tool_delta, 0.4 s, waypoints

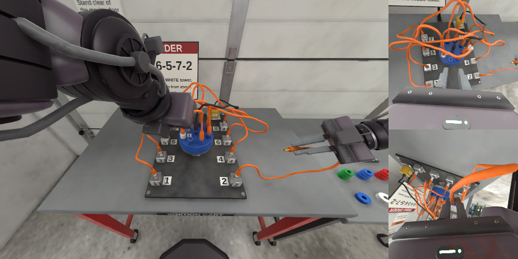R 301 299 238, -81 56 18, 8 41 -91, 13. L -35 207 234, 23 82 52, 96 -11 -26, 24. Base. Head 0 43. Camera 441, 0 68 73, 100 0 0

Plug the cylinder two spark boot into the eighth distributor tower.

R435477512499515439487 L503418468461500500500 B500500500 E500500
